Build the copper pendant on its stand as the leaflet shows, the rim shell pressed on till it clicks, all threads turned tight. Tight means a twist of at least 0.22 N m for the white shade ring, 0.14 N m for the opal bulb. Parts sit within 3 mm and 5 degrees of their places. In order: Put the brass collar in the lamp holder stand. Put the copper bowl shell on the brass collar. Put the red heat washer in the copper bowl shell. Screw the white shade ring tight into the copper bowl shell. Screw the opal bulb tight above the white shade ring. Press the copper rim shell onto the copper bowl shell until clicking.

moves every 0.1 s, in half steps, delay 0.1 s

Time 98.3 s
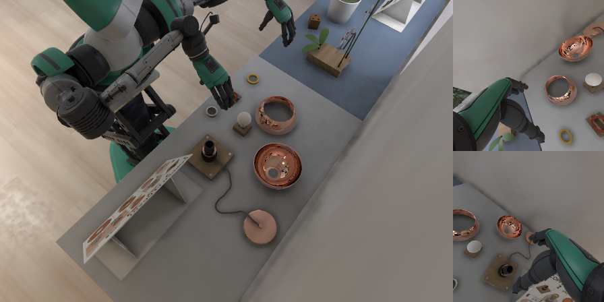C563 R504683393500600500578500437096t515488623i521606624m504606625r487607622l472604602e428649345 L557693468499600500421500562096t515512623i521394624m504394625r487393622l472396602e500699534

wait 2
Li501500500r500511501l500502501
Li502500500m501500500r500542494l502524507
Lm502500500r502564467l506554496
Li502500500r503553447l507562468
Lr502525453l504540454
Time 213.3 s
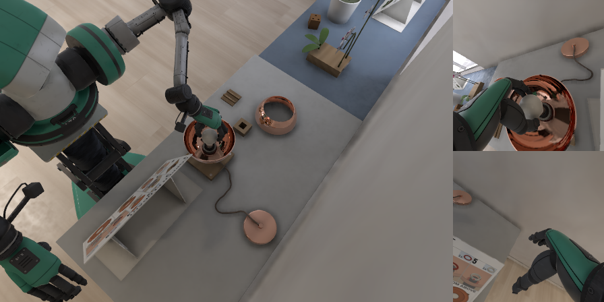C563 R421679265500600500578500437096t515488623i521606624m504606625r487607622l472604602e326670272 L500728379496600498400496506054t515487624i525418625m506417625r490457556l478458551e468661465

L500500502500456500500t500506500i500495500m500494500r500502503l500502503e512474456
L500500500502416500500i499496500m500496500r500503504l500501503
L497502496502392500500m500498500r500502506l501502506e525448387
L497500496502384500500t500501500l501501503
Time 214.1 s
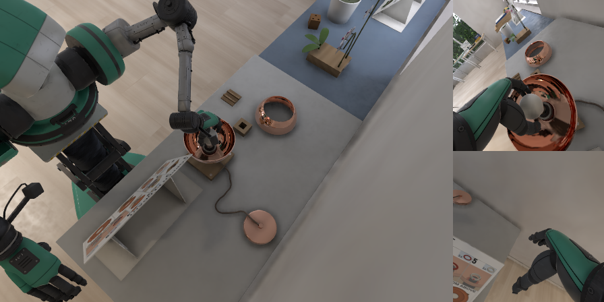C563 R421679265500600500578500437096t515488623i521606624m504606625r487607622l472604602e326670272 L500728379500600496448497414065t515493624i524413625m507413625r490460562l479460556e474651437

L500500498502382502500r500500502l500500502e510520456
L500500500502382502500r500500502
L500500500500382502500
L500498502500382502500l501501501
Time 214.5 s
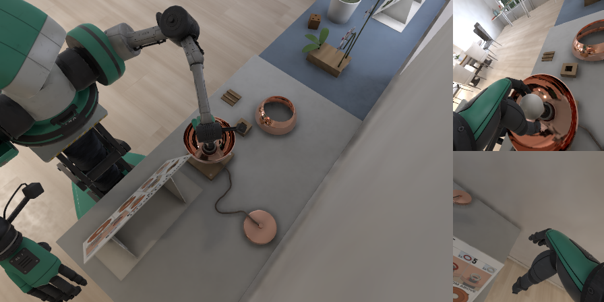C563 R421680265500600500578500437096t515488623i521606624m504606625r487607622l472604602e326670272 L500729379502600499527498404065t515493624i524413625m507413625r490460565l478460559e476655427

L500500502500382502500e511526523
L502500502498382502500
L502500500498382502500
L502500502498382502500
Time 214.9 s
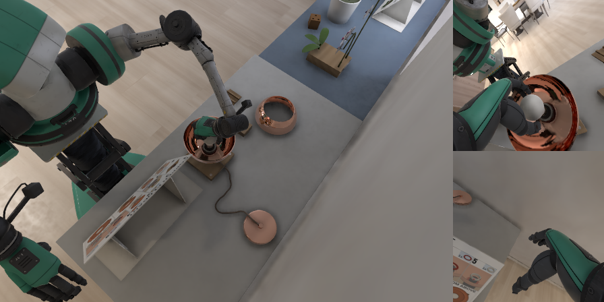C563 R421679265500600500578500437096t515488623i521606624m504606625r487607622l472604602e326670272 L500729379502600501589499454065t515493624i524413625m507413625r490460566l479461560e478659431

L500498502498382500500
L500498502498382500500e481508606
L500498502498380500500
L500498502498380500500
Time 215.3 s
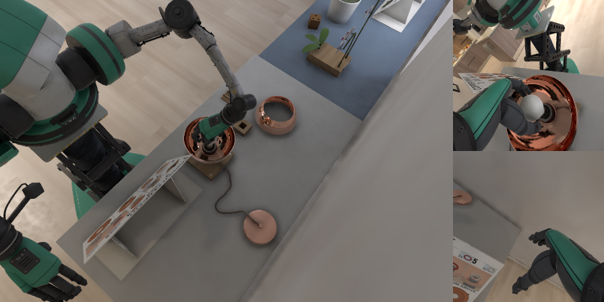C563 R421680265500600500578500437096t515488623i521606624m504606625r487607622l472604602e326670272 L500729379501600502595498533065t515493624i524413625m507413625r490460566l479461560e476660446

L500498502496382499500
L500498502496382499500t500497500i500503500m500503500e451528608
L498498502498386498500t500491500i500509500m500508500
L498498498496394499500t500488500i500512500m500512500e455524571
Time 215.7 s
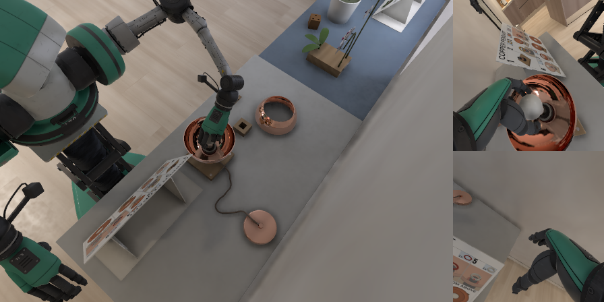C563 R421679265500600500578500437096t515488623i521606624m504606625r487607622l472604602e326670272 L501729380500600502540498591064t515493624i524414625m507413625r490460566l479461560e468663467

L497498496496428499500t500496500i500502500m500501499l500500499
Lt500494500i499503500m500502499r500500498l500500498
L500498500t501487498i499504499m499504498r500500497l500500497
Lt502485498i499506500m499506499l501500497
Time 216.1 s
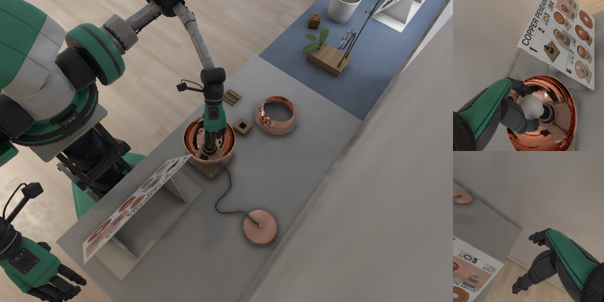C563 R421679265500600500578500437096t515488623i521606624m504606625r487607622l472604602e326670272 L500729379500600500490500599054t514487624i524419625m507418625r490460566l479461559e462665476

Lt502482497i499509499m500509498r500500497
L500498498500504500500i499510499m500510498r500500497l501499497
L500498500500534500500m500510499
L500500500502574500500m500509499r500500497l500500498
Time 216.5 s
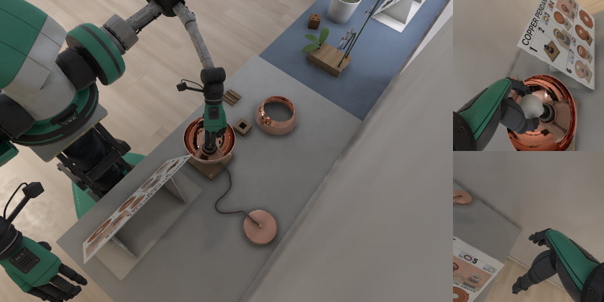C563 R421679265500600500578500437096t515488623i521606624m504606625r487607622l472604602e326670272 L500729380500600500491500600051t515485624i524420625m506419625r490460562l479461556e462665476

L500500500500602500500r500500497l500500498
L500500498500614500500
L500500498498618500500
L498500498500620500500t500483497r500499498l500499499e545486391
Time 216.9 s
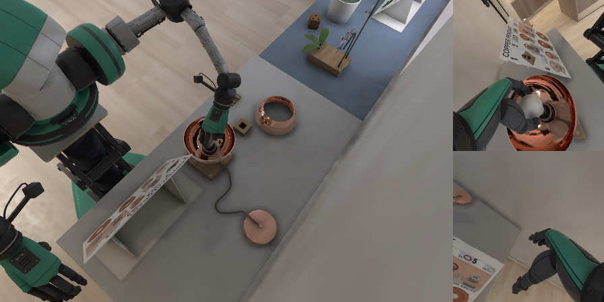C563 R421679265500600500578500437096t515488623i521606624m504606625r487607622l472604602e326670272 L501729380500600501549499587051t516485624i524420625m506419625r491460558l479460553e469663465

L498500498500620500500
L498502498500620500500
L498502498500618500500t500482497r499499499l500499499
L498502498502618498500
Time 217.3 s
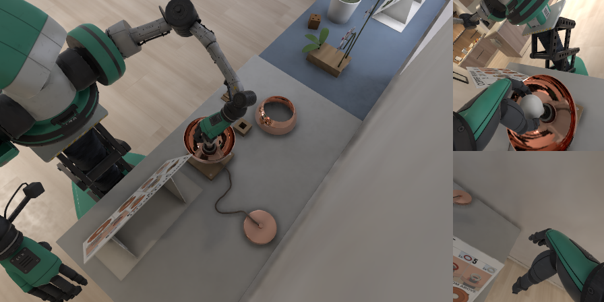C563 R421679265500600500578500437096t515488623i521606624m504606625r487607622l472604602e326670272 L501729379500600499597500523051t515486624i524421625m506420625r491459557l479459552e477660444

L498502500502620498500e504494427
L498502500502620498500t499482497m500507498r500498499
L498502500502618498500
L498502500501618496500
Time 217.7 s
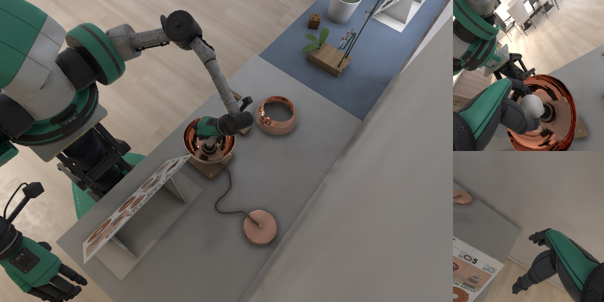C563 R421679265500600500578500437096t515488623i521606624m504606625r487607622l472604602e325670272 L501729379499600499584500445050t516486624i524421625m506421625r490458556l478459551e478659429

L498502500502620498500e491480493
L498502500500620498500
L500502500500620498500
L500502500499620496500t497482497m500507499e490478542
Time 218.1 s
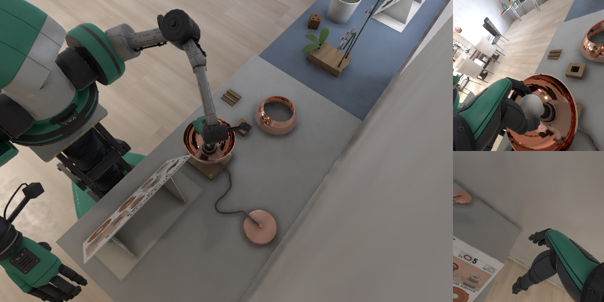C563 R421680265500600500578500437096t515488623i521606624m504606625r487607622l472604602e326670272 L501729379499600500518500402050t516486624i524421625m506420625r490457556l478459551e476655427

L498502500499620496500
L498502500498618498500
L500500502498618498500e488502589
L500500502498620498500
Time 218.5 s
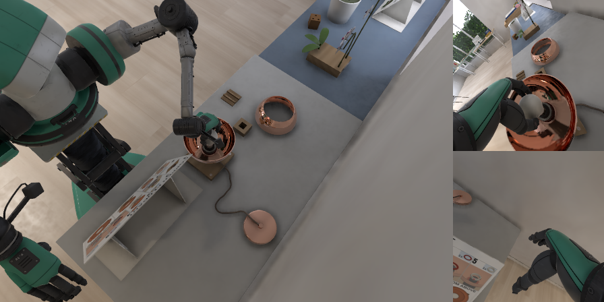C563 R421680265500600500578500437096t515488623i521606624m504606625r487607622l472604602e326670272 L501729379499600500441500419050t514485624i524420625m506420625r490457556l478459551e474651437

L498500502498620498500
L500500502498618498500t501482497
L500500500498588498500
L500498500498544498500
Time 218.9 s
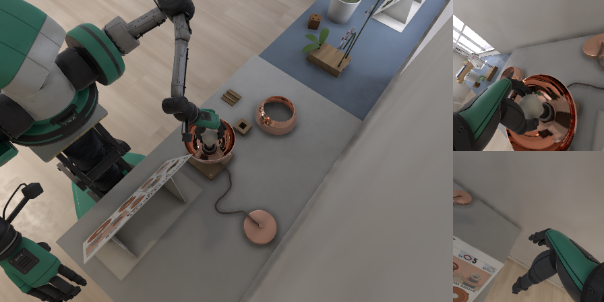C563 R421679265500600500578500437096t515488623i521606624m504606625r487607622l472604602e326670272 L501729379499600501401499487050t514486624i524421625m506420625r490457556l478459551e470656458

L500498500498512498500
hold
hold
Lt500488499i499506500m500505500
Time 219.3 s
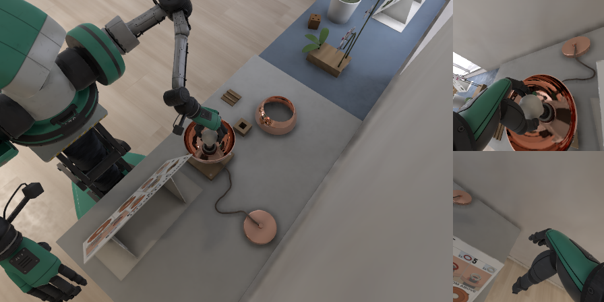C563 R421680265500600500578500437096t515488623i521606624m504606625r487607622l472604602e326670272 L501729379500600501400500507051t514486624i524421625m506420625r490457556l478459551e469660464

L500500500498498500500t500497500i500501500m500501500e502508502
Lt500501500i500499500m500499500
L500500500500498500500t500501500i500498500m500499500
Lt500502500i500498500m500498500
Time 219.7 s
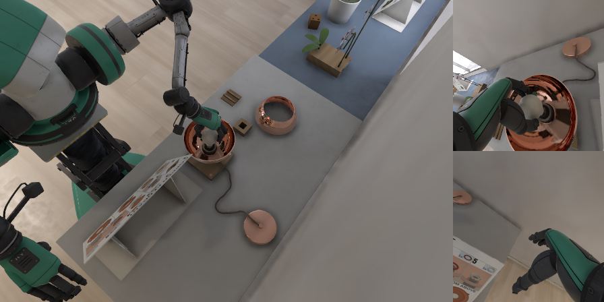C563 R421679265500600500578500437096t515488623i521606624m504606625r487607622l472604602e326670272 L501729379500600500400500506053t514487624i524420625m506419625r490457556l478459551e469661464

L500500500500492500500t500502500i500497500m500497500
L500500500500456502500t501506500i500495500m500494500r500501502l500501501
L500500500500416502500t501505500m500496500r500504503l501503503
L500500498500390500500r500501505l500502505e522452386
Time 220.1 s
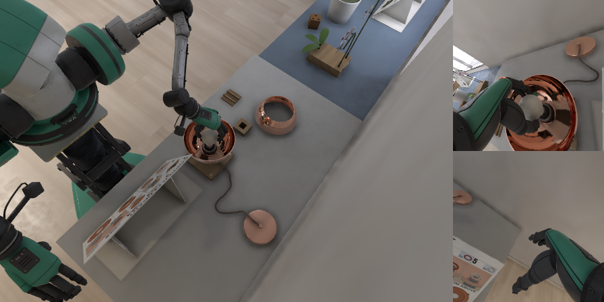C563 R421679265500600500578500437096t515488623i521606624m504606625r487607622l472604602e326670272 L501730379500600500400500495059t514490624i524416625m506416625r490457556l478459551e470658461

L498500498502382500500r500501504l500501503
L498500498502380502500r500498505l500500502
L498500500500382502500r500501505l500499503e514502411
L500500500500382502500
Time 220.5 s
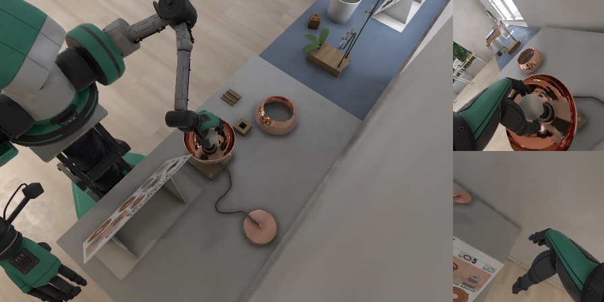C563 R421680264500600500578500437096t515488623i521606624m504606625r487607622l472604602e326670272 L501730379500600500432500426065t515494624i524414625m506413625r490459561l478461555e474651439

L500500500500382502500r500501503l500499503
L500498500500380502500e512526458
L500498500500380502500l501500501
L500500502500382502500l501501501
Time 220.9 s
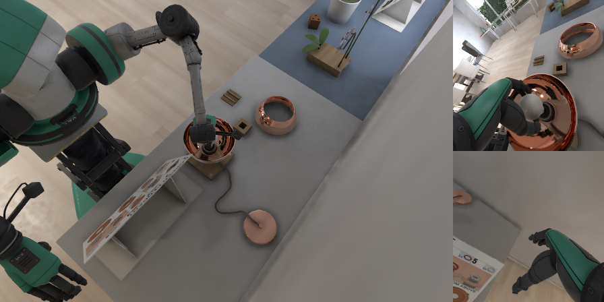C563 R421679265500600500578500437096t515488623i521606624m504606625r487607622l472604602e326670272 L500729379500600500507500400065t515494624i524414625m506413625r490460566l478460559e476654428

L500500502500382502500
L500500502500382502500e510524525
L500498502500382500500
L502498502500382500500
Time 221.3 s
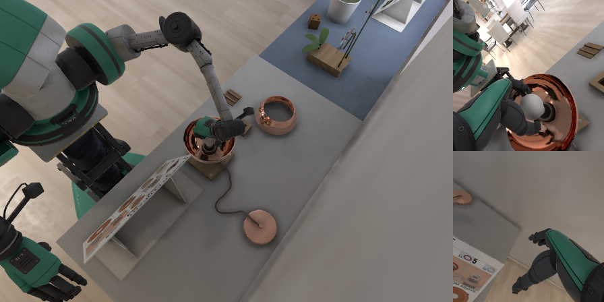C563 R421679265500600500578500437096t515488623i521606624m504606625r487607622l472604602e326670272 L500729379500600500578500437065t515494624i524414625m506413625r490460566l479461560e478659428

L502498502498382500500
L500498502498382500500e491510592
L498498502498382500500
L500498502498382500500
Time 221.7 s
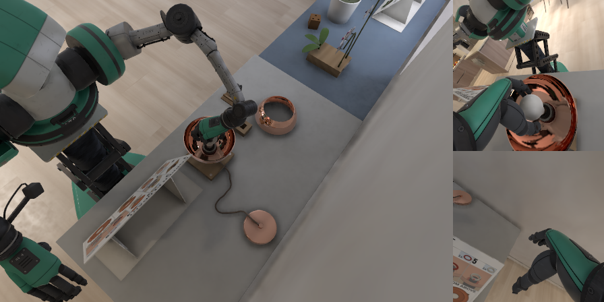C563 R421680265500600500578500437096t515488623i521606624m504606625r487607622l472604602e326670272 L501729379500600501599500513065t515494624i524414625m506413625r490460566l479461560e477660441

L500498502498382500500
L498498502498380500500e456524615
L498498502498382498500t500496500i500503500m500503500
L498498502498390498500t500491500i500509500m500508500
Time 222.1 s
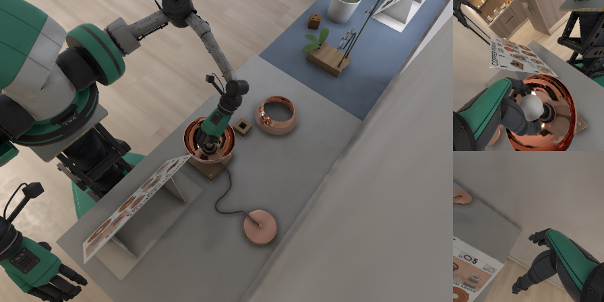C563 R421679265500600500578500437096t515488623i521606624m504606625r487607622l472604602e326670272 L501730380499600502558499581065t515494624i524414625m506413625r490460566l479461560e471663462

L498498500498398498500t500497500i500504500m500505500
L497498496498426498500t500494500i499502500m500502500r500500499l500500499e470524547
L499498496498462498500t501491500i499504500m500504499r500500497l500500497
Lt501484498i499507499m500507498l501500497
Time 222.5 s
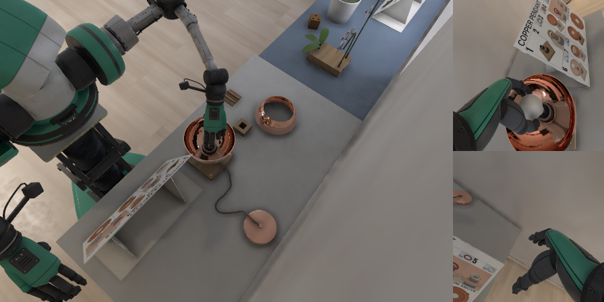C563 R421679265500600500578500437096t515488623i521606624m504606625r487607622l472604602e326670272 L500729380500600500494500600056t515488624i524418625m506418625r490460566l479461560e463668476

L500500500500502500500r500500497
Lt501483497i499510499m500509498r500500497l501499498
L500498498m500510499r500500497l500500498
L500498500500526500500t500483498r500500497l500500498
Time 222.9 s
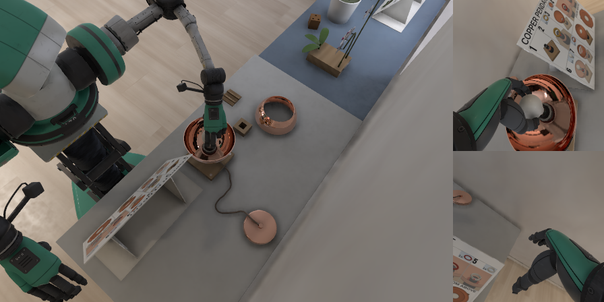C563 R421679265500600500578500437096t515488623i521606624m504606625r487607622l472604602e326670272 L500730380500600500490500600051t515485624i524419625m506419625r490460563l479461556e462669477

L500500502500564500500r500500497l500500498
L500500502500594500500l500499498
L500500498500610500500r500499497l500499498
L500500498500618500500
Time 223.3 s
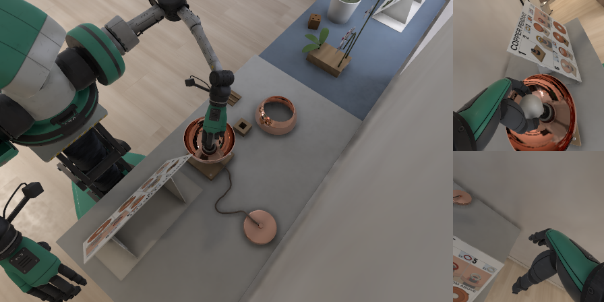C563 R421679265500600500578500437096t515488623i521606624m504606625r487607622l472604602e326670272 L500729380500600501526499597051t515485624i524420625m507419625r491460559l479460554e466666471

L500502498500620500500e545480393
L498502498500620500500r499499499l500499499
L498502498500620500500
L498502498500620500500
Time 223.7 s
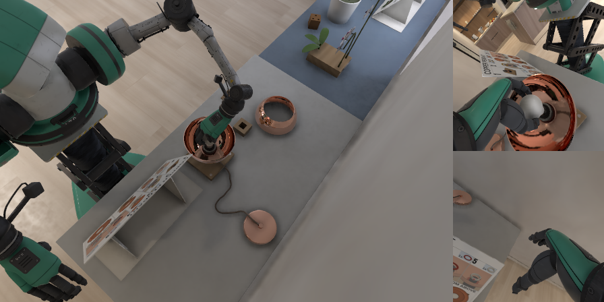C563 R421679265500600500578500437096t515488623i521606624m504606625r487607622l472604602e326670272 L501729380501600500588500548051t515486625i524420625m507420625r490459557l479459552e475661451

L498502498502620500500m499508498r500499499l500499499e514500409
L498502498502620500500
L498504498502620500500
L498502498502618500500
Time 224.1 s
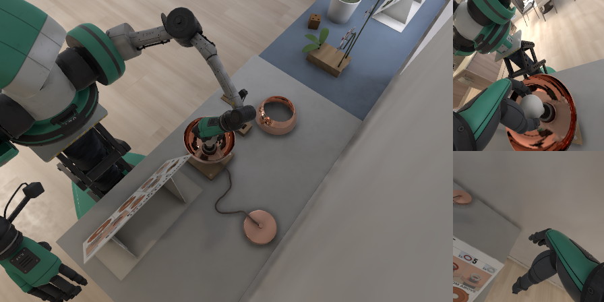C563 R421680265500600500578500437096t515488623i521606624m504606625r487607622l472604602e326670272 L501729379500600499595500469051t516486625i524421625m506421625r490458556l478458551e478660433

L498502500502618498500
L498504500502620498500t498482497r500499500e492482489
L498504500502620498500
L500502500500620498500
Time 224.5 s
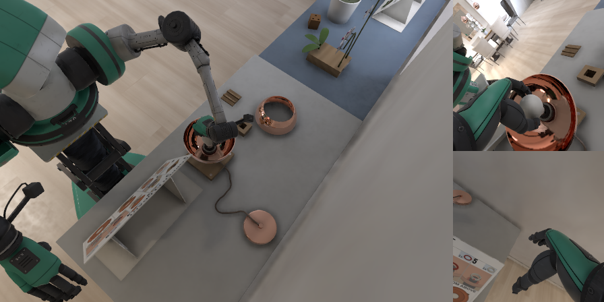C563 R421679265500600500578500437096t515488623i521606624m504606625r487607622l472604602e326670272 L501730379500600499543500410051t517486625i524421625m506421625r490458556l478458551e477657426

L500502500500620498500
L498502500500620498500e491484550
L498502500500620498500
L498502500500620498500
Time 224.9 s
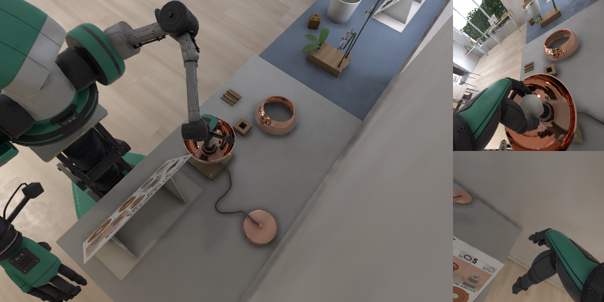C563 R421679265500600500578500437096t515488623i521606624m504606625r487607622l472604602e326670272 L501730379500600500464500407051t515486624i524420625m506420625r490457556l478458551e475652432

L498502500500620498500e487510597
L500502502500618498500
L500500502500618498500
L500500502500598498500
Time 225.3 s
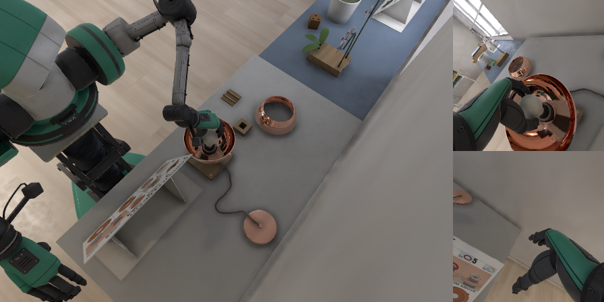C563 R421679265500600500578500437096t515488623i521606624m504606625r487607622l472604602e326670272 L501730379499600500407500462051t514486624i523420625m506420625r490457556l478458551e472654450

L500500500498558498500
L500500500
hold
hold
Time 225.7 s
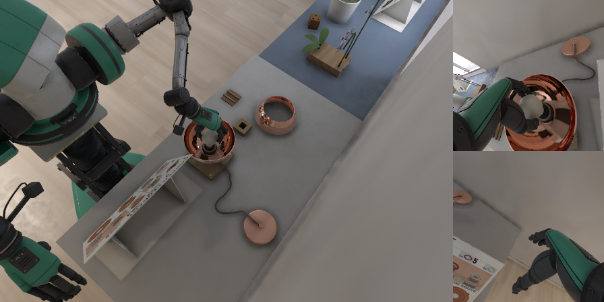C563 R421679265500600500578500437096t515488623i521606624m504606625r487607622l472604602e325670272 L501730379500600500400500507051t515486624i524420625m506420625r490457556l478458551e469660464

Lt499490499i500505500m501504500
L500500500500498500500t500499500i500501500m500501500
Lt500501500i500499500m500499500e502506500
L500500500500498500500t500501500i500498500m499499500
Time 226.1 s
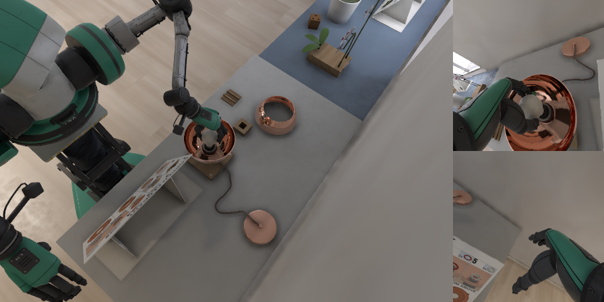C563 R421679265500600500578500437096t515488623i521606624m504606625r487607622l472604602e326670272 L501730379500600500400500506052t514486624i524420625m506419625r490457556l478458551e469660464

L500500502500498500500t501502500i500498500m500498500
L500500500500490500500t500502500i500497500m500497500
L500500500500456500500t501506500i500495500m500495500r500501502l500501501
L500500500500416502500m500496500r500501504l501502505
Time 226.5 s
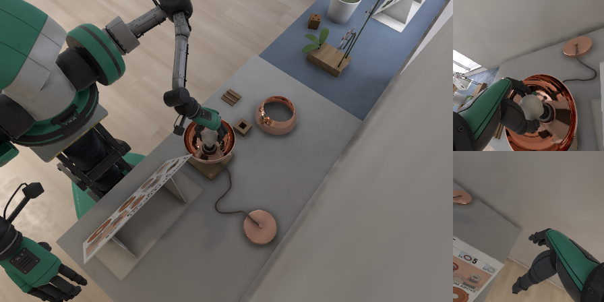C563 R421679265500600500578500437096t515488623i521606624m504606625r487607622l472604602e326670272 L501730379500600500400500503057t514489624i524418625m506417625r490457556l478458551e469661463

L500500498500392502500t501503500r500503505l500502503e523454388
L499500496502384502500t500501500m501499500r500502506l501502505
L498500498502382500500r500500504l500500503e518490397
L498500500502380500500r500499504l500500503
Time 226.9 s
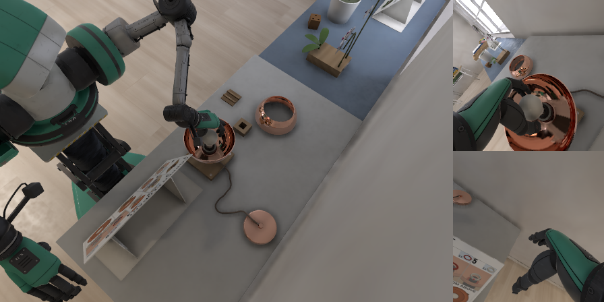C563 R421679265500600500578500437096t515488623i521606624m504606625r487607622l472604602e326670272 L501730379500600500419499442065t515493624i524414625m506413625r490460561l478460555e473652444

L498500502500380502500r500500502l500500502
L500500500500380502500r500500502e510518444
L500500500500380502500r500501501
L500500500500382502500l501500501
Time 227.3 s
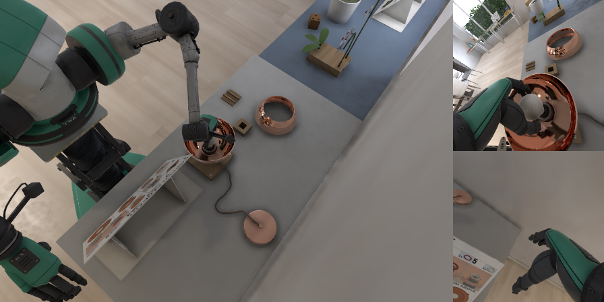C563 R421679265500600500578500437096t515488623i521606624m504606625r487607622l472604602e326670272 L500730379500600500487500401065t515494624i524414625m507413625r490459565l478460558e475654429

L500498500500382502500e511528492
L500500502500382502500
L502500502500382502500
L502500502500382500500
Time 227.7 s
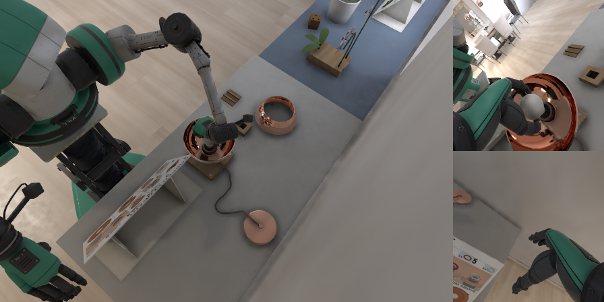C563 R421680265500600500578500437096t515488623i521606624m504606625r487607622l472604602e326670272 L500730379500600500563500423065t515494624i524414625m507413625r490460566l479461559e478659427

L500498502498382500500
L500498502498382500500e497512581
L500498502498382500500
L501500504498382500500
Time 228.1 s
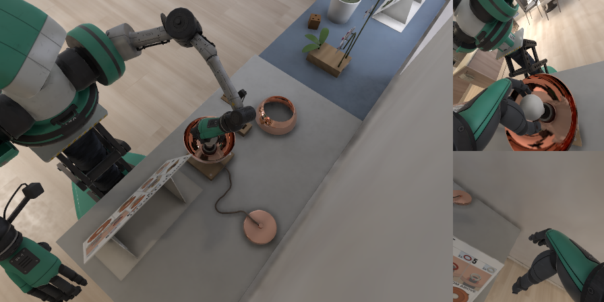C563 R421680265500600500578500437096t515488623i521606624m504606625r487607622l472604602e326670272 L500730379500600501600500493065t515494624i524414625m507413625r490460566l479461559e478661437

L500498502498380500500
L500496502498380500500e464518616
L500496502498380500500
L500498502498382498500t500497500i500503500m500503500
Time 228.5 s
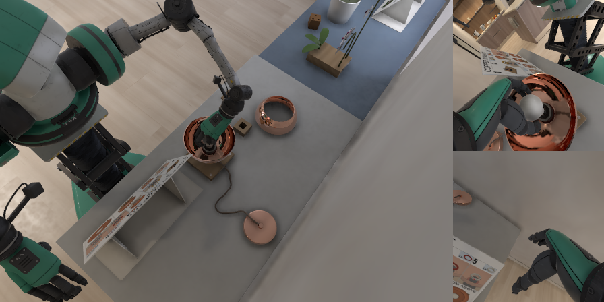C563 R421679265500600500578500437096t515488623i521606624m504606625r487607622l472604602e326670272 L501730379500600501573499568065t515494624i524414625m507413625r490460566l479461559e473662457

L498500502498390498500t500492500i500508500m500508500
L498498498498398498500t500488500i500512500m500512500e458540573
L497496496498426498500t500499500i499500500m499500500
L497498496498464498500t500499500i499501500m500500499r500500499
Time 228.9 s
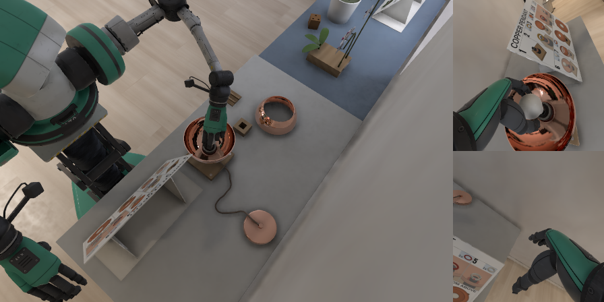C563 R421679265500600500578500437096t515488623i521606624m504606625r487607622l472604602e326670272 L500730380499600501506499600054t515487625i524418626m507418626r490460566l479461559e464668475

Lt501492499i499502499m500502498r500500497l500500498
L500500500t501485498i500507499m500507498
L500498500500502500500m500506499r500500497l500500497
Lt501483498i499510499m500510499r500500497
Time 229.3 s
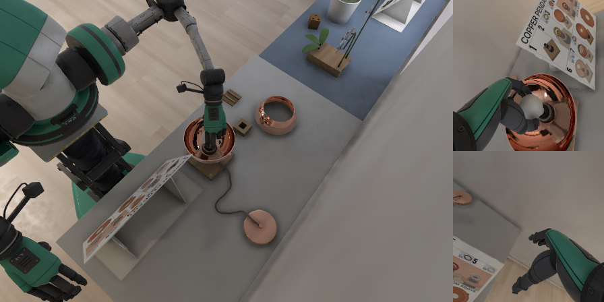C563 R421679265500600500578500437096t515488623i521606624m504606625r487607622l472604602e326670272 L500730379500600500490500599052t515486624i524419625m506419624r490460564l479460558e462671477

L500500500500526500500i499511499r500500497l501499498
L500500500500560500500r500500497l501499498
L500500500502590500500r500500497l500499498
L500500500500608500500l500500498
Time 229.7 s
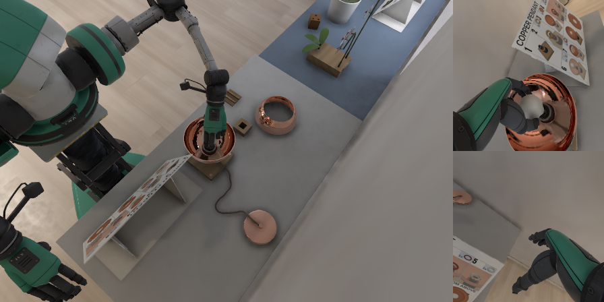C563 R421679265500600500578500437096t515488623i521606624m504606625r487607622l472604602e326670272 L500730379500600500508500600051t515486624i524420625m506420625r490460560l479460555e464669475

L500500498500616500500r500499498l500500498
L498500498498620500500e548484394
L498502498500620500500
L498502500500618500500t500482497i499509499r499499499l500499499
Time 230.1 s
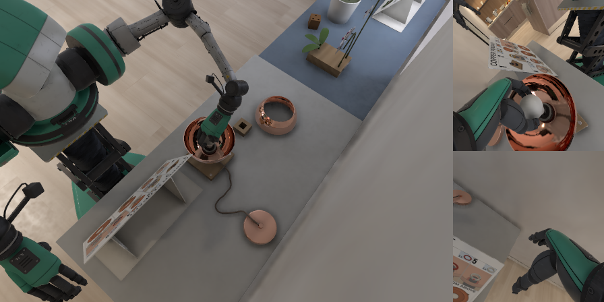C563 R421679265500600500578500437096t515488623i521606624m504606625r487607622l472604602e326670272 L501730379501600500575500566051t515486625i524420625m507421625r491459558l479459553e473662457

L498502500502618500500
L498502500502620500500
L500502498502620500500r500499499l500499499e507498418
L500502500500618498500
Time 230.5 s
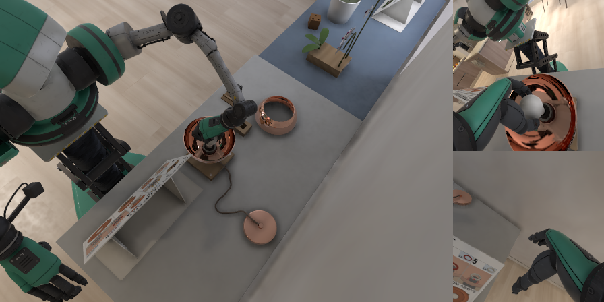C563 R421679265500600500578500437096t515488623i521606624m504606625r487607622l472604602e326670272 L500730379500600499600500491051t515487624i524421625m507421625r490459557l478459552e478661437

L500502500500618498500
L498502500502620498500
L500502498502620498500e492480483
L500502500501620496500
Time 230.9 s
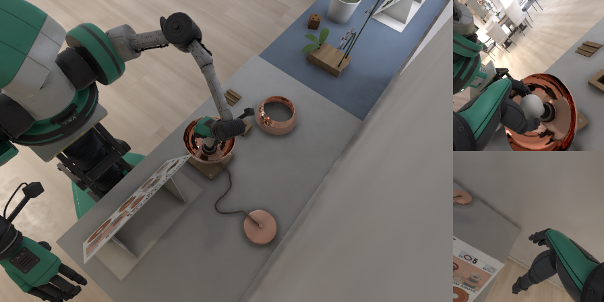C563 R421679265500600500578500437096t515488623i521606624m504606625r487607622l472604602e326670272 L500730379499600499562500421051t516487624i524421625m507421625r490458556l478458551e477658427

L500502500499618496500
L500502500499618496500e491478534
L500502500500620498500
L500502500498620498500
